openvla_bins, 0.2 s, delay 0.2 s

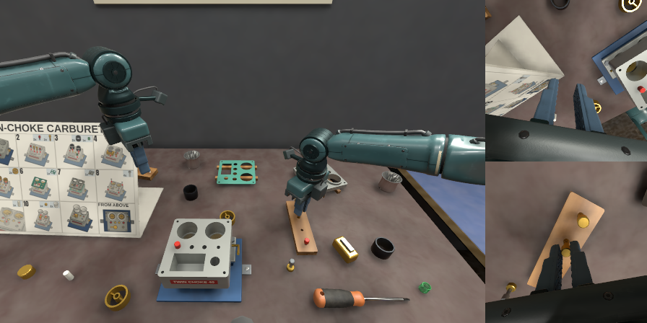R 159 130 602, -1 80 60, 76 -38 52, 12. L -230 7 499, 0 80 60, 64 46 -61, 22. Base. Head 0 37. Camera 518, 0 -80 -60

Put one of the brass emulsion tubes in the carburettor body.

129 128 128 128 128 128 20 128 128 128 128 128 128 50 128 128 128 128 128
